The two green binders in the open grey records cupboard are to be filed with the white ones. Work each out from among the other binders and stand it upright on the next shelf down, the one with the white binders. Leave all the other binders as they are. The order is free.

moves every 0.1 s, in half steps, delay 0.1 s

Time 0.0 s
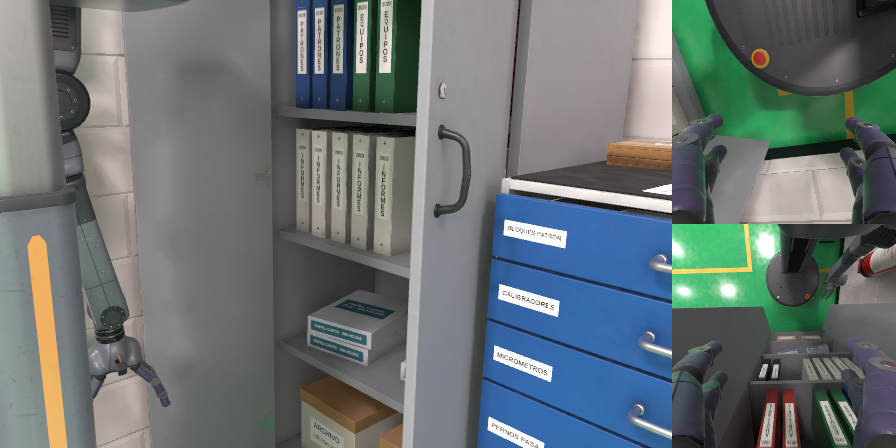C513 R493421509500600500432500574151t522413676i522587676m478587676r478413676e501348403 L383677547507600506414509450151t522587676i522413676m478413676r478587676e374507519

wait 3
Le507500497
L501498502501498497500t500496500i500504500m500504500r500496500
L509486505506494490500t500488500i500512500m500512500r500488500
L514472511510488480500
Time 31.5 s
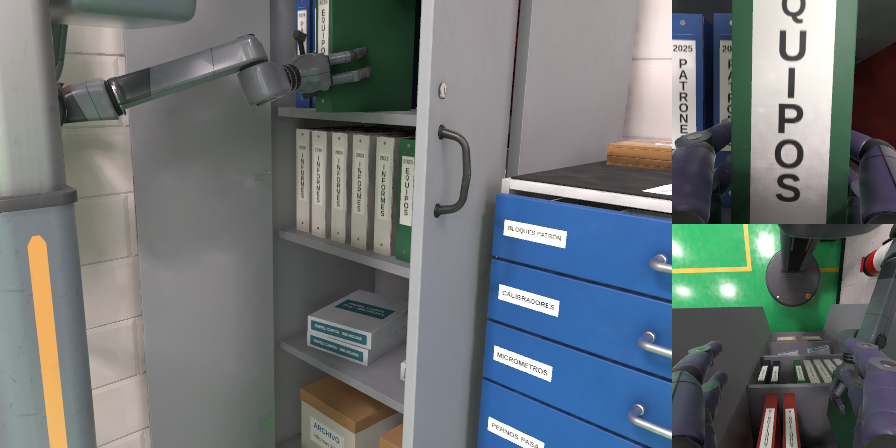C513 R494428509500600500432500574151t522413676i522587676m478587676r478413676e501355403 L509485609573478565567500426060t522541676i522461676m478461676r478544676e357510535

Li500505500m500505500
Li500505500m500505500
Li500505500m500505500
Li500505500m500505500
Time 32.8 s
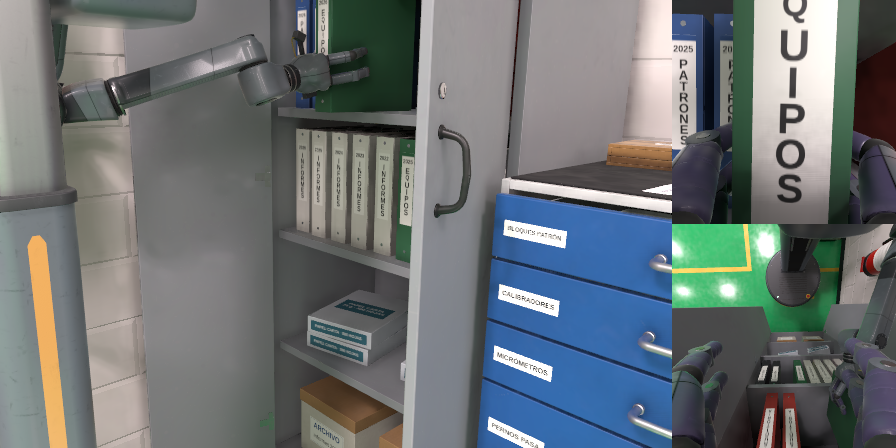C513 R494428509500600500432500574151t522413676i522587676m478587676r478413676e501355403 L508485609573478565567500425050t522539675i522471675m478471675r478539675e357510534

L483470461505500496500
L478476442e486498444
L479482424503498496500e483498424
L475484412503496496500e480492423
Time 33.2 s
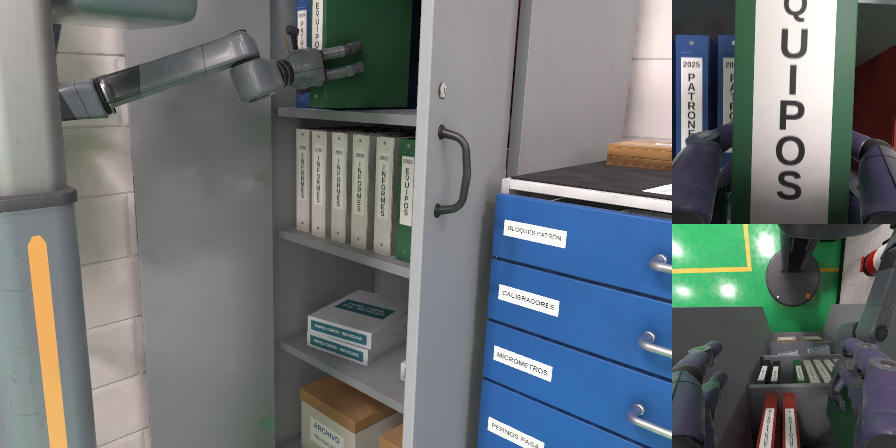C513 R494428509500600500432500574151t522413676i522587676m478587676r478413676e501355403 L505482601573477565567500425050t521539675i522471676m478471675r478539675e353509528

L476488405505490496500e485490423
L477492402505480496500e495490425
L476490400504472494500e507492437
L478490400502468495500e518496445
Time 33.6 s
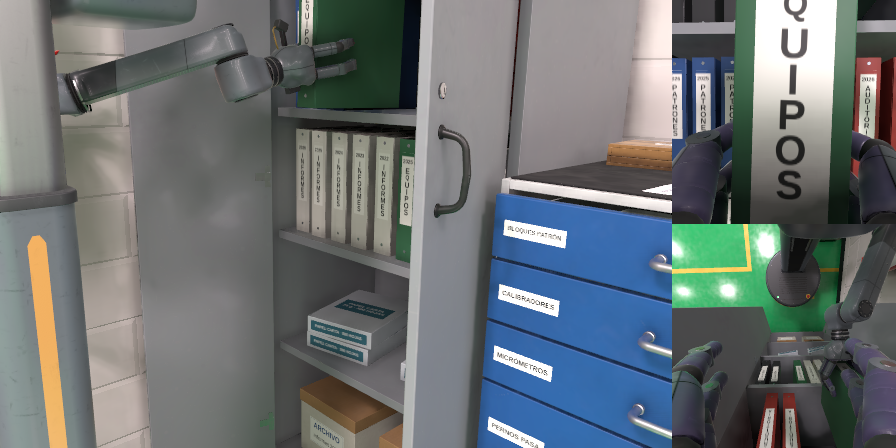C513 R494428509500600500432500574151t522413676i522587676m478587676r478413676e501355403 L499482581567477570572501431050t521539675i522471676m478471675r478539675e349506511

L480496399503468496500
L481502400505470496500
L487524413505482496500
L497552435505500496500
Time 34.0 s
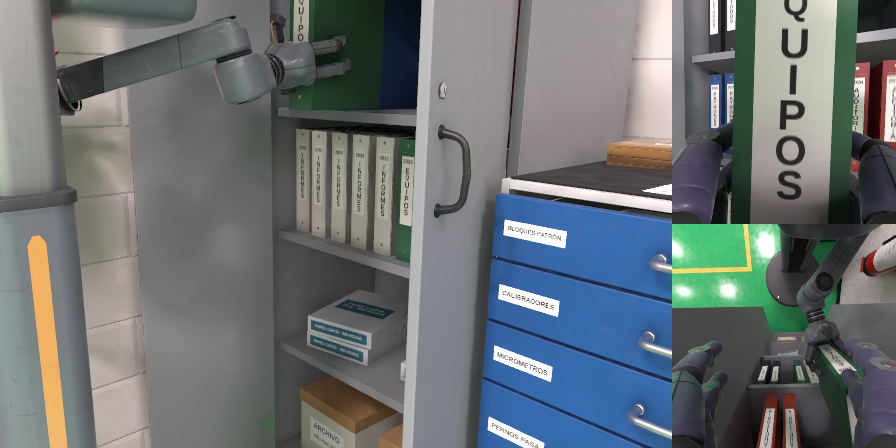C513 R494428509500600500432500574151t522413676i522587676m478587676r478413676e501355403 L493483558548477584587501451050t521539675i522471675m478471675r478539675e353505498

L506576457505516496500
L510588475505526496500
L512588483503530496500
L510578484504528498500
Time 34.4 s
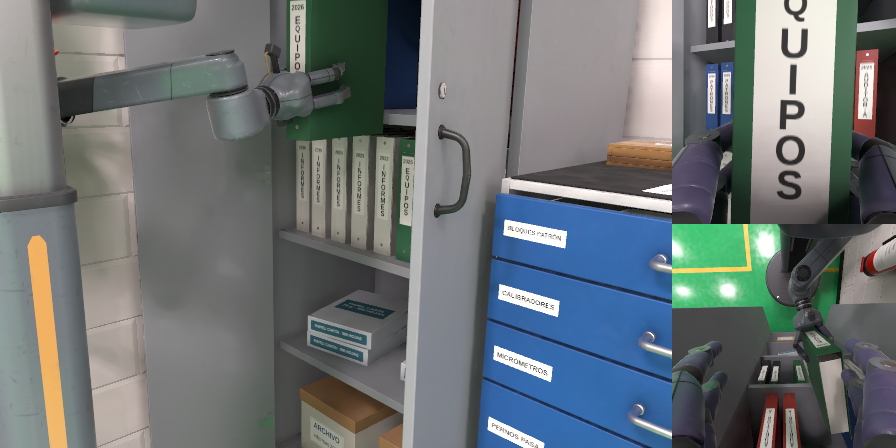C513 R494428509500600500432500574151t522413676i522587676m478587676r478413676e501355403 L494498549556476579581500442050t521539675i522471676m478471675r478539675e349505504

L508562485504524498500
L506544488503518496500
L504524494503510496500
hold
